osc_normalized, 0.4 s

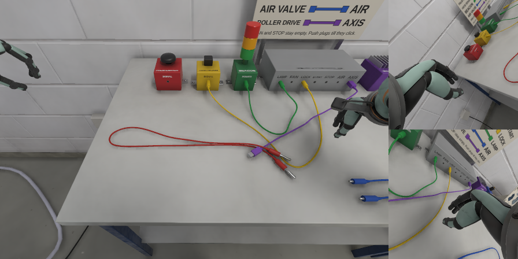R 498 -346 81, 1 -1 -100, 87 -49 1, 22, tips 13 22 105, 18 56 105, 4 56 105. L 542 354 187, 27 -13 -95, -86 42 -30, 21, tips 12 -23 105, 18 -56 106, 3 -56 105. Base. Head 0 34. Camera 212 1 407, 65 0 -76, 0 -100 0

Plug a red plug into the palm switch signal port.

[0.000, 0.001, 0.001, 0.000, 0.000, 0.000, 0.48, 0.000, 0.000, 0.000, 0.000, 0.000, 0.000, 0.000, 0.000, 0.000, -0.002, 0.004, 0.000, 0.000, 0.000, 0.000, 0.47, 0.000, 0.000, 0.000, 0.000, 0.000, 0.000, 0.000, 0.000, 0.000, -0.058, 0.507, -0.002, 0.000, 0.000]
